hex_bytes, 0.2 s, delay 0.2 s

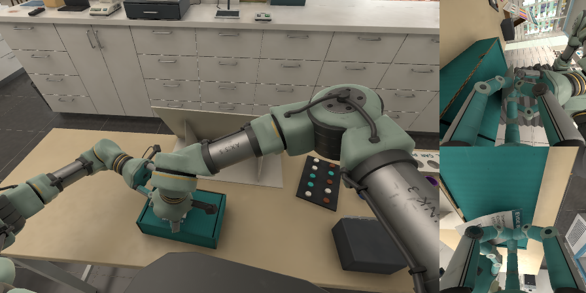R -127 532 269, -21 97 15, -66 -3 -75, 0, tips 0 -6 132, 5 3 132, -6 3 133. L -130 505 326, 89 13 -44, 27 -92 27, 0, tips 0 4 146, 7 -4 145, -5 -4 146. Base. Camera 621, 0 72 70, 100 0 0

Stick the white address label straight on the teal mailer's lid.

86480371B800800800EA3800800800800800800800800800800800800800800800CC5800800800800800800800800800800800800
